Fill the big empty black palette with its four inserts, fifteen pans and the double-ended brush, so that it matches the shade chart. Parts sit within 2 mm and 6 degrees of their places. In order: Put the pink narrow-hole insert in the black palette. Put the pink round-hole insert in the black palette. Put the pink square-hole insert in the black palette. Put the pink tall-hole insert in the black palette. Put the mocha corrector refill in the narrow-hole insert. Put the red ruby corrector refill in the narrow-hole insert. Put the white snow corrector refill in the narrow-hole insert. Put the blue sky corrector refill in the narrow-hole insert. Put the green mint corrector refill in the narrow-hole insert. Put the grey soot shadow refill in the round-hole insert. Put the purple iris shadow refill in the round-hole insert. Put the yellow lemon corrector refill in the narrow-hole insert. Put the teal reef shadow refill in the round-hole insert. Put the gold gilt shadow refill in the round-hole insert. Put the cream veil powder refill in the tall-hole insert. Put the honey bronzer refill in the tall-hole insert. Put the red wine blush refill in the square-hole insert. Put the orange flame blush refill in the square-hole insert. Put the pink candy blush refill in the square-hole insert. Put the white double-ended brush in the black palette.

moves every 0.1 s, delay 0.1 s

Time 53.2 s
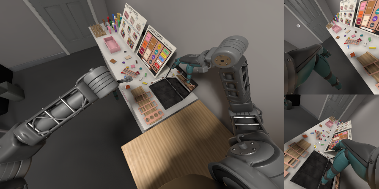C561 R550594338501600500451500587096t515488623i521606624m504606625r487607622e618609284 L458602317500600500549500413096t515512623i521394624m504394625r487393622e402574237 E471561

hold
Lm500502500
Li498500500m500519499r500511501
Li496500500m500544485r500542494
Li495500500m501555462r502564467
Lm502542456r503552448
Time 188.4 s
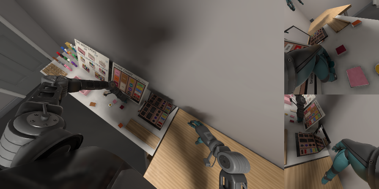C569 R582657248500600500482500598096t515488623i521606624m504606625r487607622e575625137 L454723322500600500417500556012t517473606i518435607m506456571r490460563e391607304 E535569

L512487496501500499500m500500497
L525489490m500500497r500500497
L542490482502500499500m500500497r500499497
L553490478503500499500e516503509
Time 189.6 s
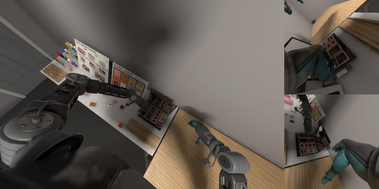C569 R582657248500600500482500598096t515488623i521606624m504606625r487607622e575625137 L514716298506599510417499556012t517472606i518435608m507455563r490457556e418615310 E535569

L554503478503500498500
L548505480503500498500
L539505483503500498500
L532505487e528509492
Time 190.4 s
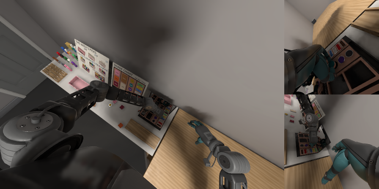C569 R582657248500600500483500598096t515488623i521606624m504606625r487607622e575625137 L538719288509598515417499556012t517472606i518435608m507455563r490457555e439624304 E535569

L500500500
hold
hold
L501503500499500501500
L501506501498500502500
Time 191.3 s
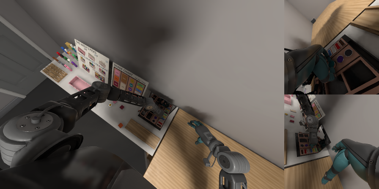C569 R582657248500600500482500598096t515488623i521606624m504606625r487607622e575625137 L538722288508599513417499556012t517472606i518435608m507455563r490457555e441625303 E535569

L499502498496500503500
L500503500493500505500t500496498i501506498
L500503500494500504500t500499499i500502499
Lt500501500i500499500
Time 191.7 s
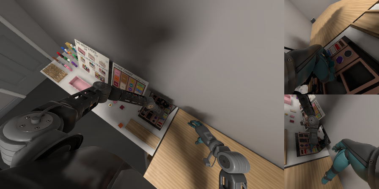C569 R582657248500600500482500598096t515488623i521606624m504606625r487607622e575625137 L538722288503600506417499556012t517472607i518435607m507455563r490457555e443624303 E535569

Lt500504500i500497500
Lt500505501i500496501
Lt500503500
L499501500i499497501
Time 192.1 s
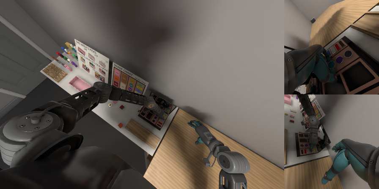C569 R582657248500600500483500598096t515488623i521606624m504606625r487607622e575625137 L538722287503600506417499556017t517476607i518433607m507455563r490457555e443625303 E535569

L499496500i499497501
L499492500t499501500i499497501
L500492501t499500500i500497501m500500502r500501502
Lt500499500i500499500m500501506r500501505
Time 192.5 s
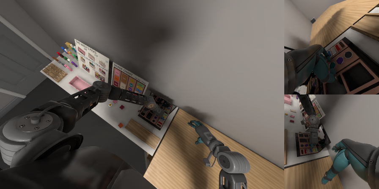C569 R582657248500600500482500598096t515488623i521606624m504606625r487607622e575625137 L537720288503600506417499556019t516477606i517430608m507455563r490457556e442624304 E535569

Lr500503506
Li500501500m500500506r500502507
Li500501500m500500506r500501505
L493498501500499500500t500501500i500499500r500500504
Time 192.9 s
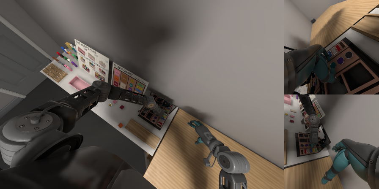C569 R582657248500600500482500598096t515488623i521606624m504606625r487607622e575625137 L537720288503600506417499556017t517476607i517430608m507456571r490460564e442624304 E535569

L480495504501498500500
L461494508502496499500m500500501
L445494511503495499500t500501500e446486512
L436495513503494498500
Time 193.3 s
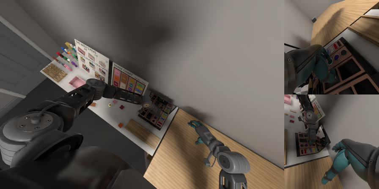C569 R582657248500600500482500598096t515488623i521606624m504606625r487607622e575625137 L524718290503600509415498552019t517476606i517429608m506456574r490460566e428620308 E535569

L433495514503494498500
L433497514503494498500
L434498513503495499500
L434500513503495499500
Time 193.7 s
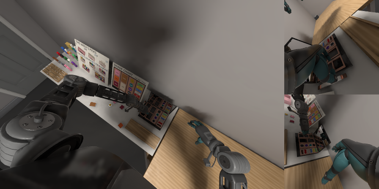C569 R582657248500600500482500598096t515488623i521606624m504606625r487607622e575625137 L497716296505599513411498545019t517477607i517429608m506456574r490460566e404612308 E535569

L434500514503494499500
L433501514503494498500
L433502514503494498500
L433503514503494499500
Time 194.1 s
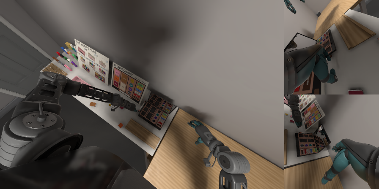C569 R582657248500600500482500598096t515488623i521606624m504606625r487607622e575625137 L471716302506598518407499538019t517477607i517429608m506456574r490460566e388600305 E535569

L434503514503494499500
L434504515503494499500
L434506515504494498500
L438508512503495499500
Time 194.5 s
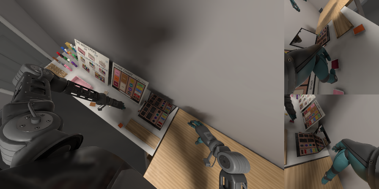C569 R582657248500600500482500598096t515488623i521606624m504606625r487607622e575625137 L441718308507597524404500529019t517477607i517429608m506456574r490460566e381589305 E535569

L445509510503495499500
L458507510502496499500
L470507506
L483504504501499500500
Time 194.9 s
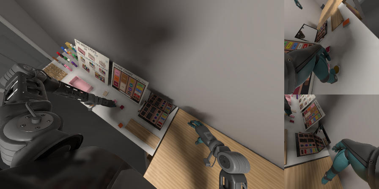C569 R582657248500600500483500598096t515488623i521606624m504606625r487607622e575625137 L426720311507596526403500525019t517477607i517429608m506456574r490460566e378587303 E535569

L493502502
hold
hold
hold
L501504499
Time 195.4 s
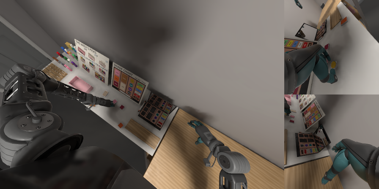C569 R582657248500600500482500598096t515488623i521606624m504606625r487607622e575625137 L424720312507596527403500524019t517477607i517429608m506456574r490460566e378587303 E535569

L501508499
L501508499
L500506500t501495500i501505500
hold
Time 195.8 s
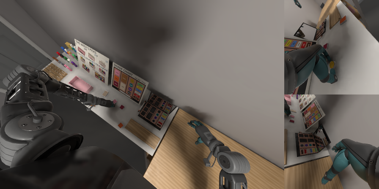C569 R582657248500600500483500598096t515488623i521606624m504606625r487607622e575625137 L425723311507596527403500524019t517477607i517429608m506456574r490460566e379589303 E535569

Li500505500
L500500500t500498500i500505500
Lt499502499i500502499
Lt500499499i501503498m500500499r500500498
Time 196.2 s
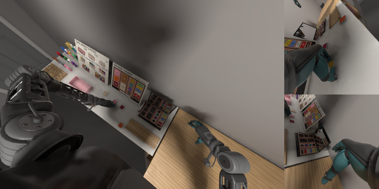C569 R582657248500600500482500598096t515488623i521606624m504606625r487607622e575625137 L425723312507596527403500524013t517474607i517434608m507456574r490460566e379590303 E535569

Lt500496498i501505497m500500497r500500497
hold
L500499500t501494498i501506498m500500497r500500497
L500494500m500500497r500500497
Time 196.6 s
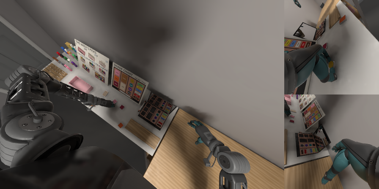C569 R582657248500600500482500598096t515488623i521606624m504606625r487607622e575625137 L425723312507596527403500524012t517473606i518435607m507456571r490460563e379589303 E535569

L502489500m500500497
L513488498m500500497r500499497
L529490496501502499500t500495498m500500497
L547491493502504499500e506503505
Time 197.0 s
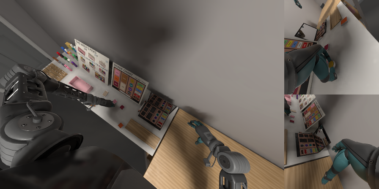C569 R582657248500600500482500598096t515488623i521606624m504606625r487607622e575625137 L428720311506596527403500524011t518472606i518435607m507456567r490459559e378587303 E535569

L557491492502505499500i501507498m500500497r500499498
L555492492502505499500
L546495492501504499500
L539497493501504499500m500499498r500499498
